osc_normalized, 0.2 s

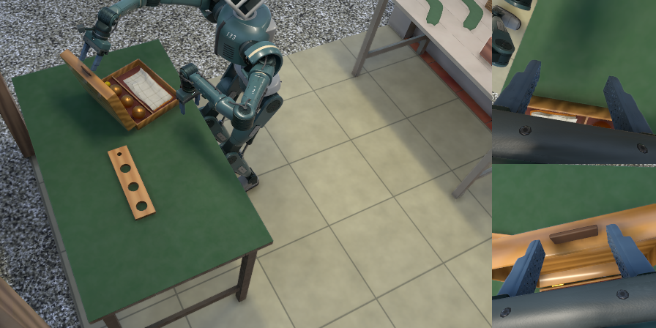R 702 -74 349, 59 19 -79, 30 -95 0, 68. L 362 171 180, 0 0 -100, 96 29 0, 70. Base. Camera 869 1424 1748, -31 -47 -83, -89 46 8

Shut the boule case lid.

[0.060, 0.026, -0.087, 0.000, 0.000, 0.000, -0.22, 0.000, 0.000, 0.000, 0.000, 0.000, 0.000, -0.27, 0.000, 0.000, 0.000]
